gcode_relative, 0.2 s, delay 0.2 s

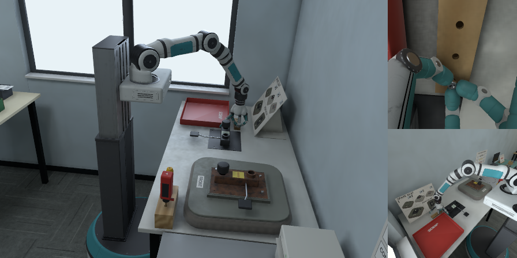R 569 372 20, 0 0 -100, 65 -76 0, 9, tips 0 -12 133, 106 -35 135, 7 10 132, -7 10 132, -106 -35 135. Base. Camera 393 -1548 948, -4 89 -45, 100 8 5

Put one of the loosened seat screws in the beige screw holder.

G91 G1 X0.0 Y0.0 Z0.0 A0.0 B0.0 C0.0 S12.4
M100 (thumb) 0.0 -1.1 0.0
M100 (middle) 1.4 0.0 0.3
